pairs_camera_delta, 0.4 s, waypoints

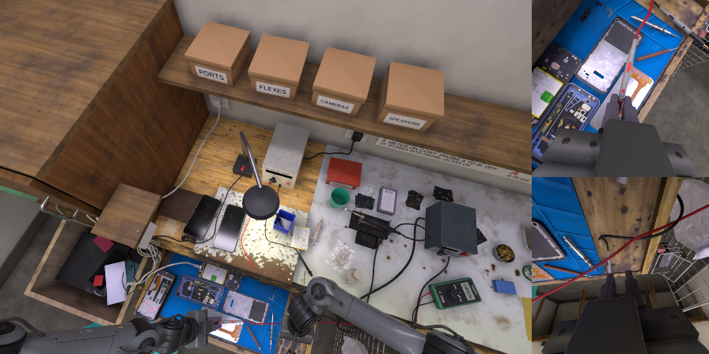R 83 531 819, -9 79 61, 98 18 -8, 20. L -166 489 855, 45 32 83, 11 91 -41, 11. Base. Head -6 66. Camera 1749, 0 -41 -91

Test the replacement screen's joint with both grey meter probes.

R: position x=-39 y=+49 z=-3 rotation rx=-0.1 ry=+5.0 rz=+11.2 | L: position x=+0 y=+0 z=+0 rotation rx=-0.2 ry=-0.7 rz=-0.3 grip=-11 | base forward=+0 left=+0 turn_left=+0.0 | head pan=+0.2 tilt=-0.1
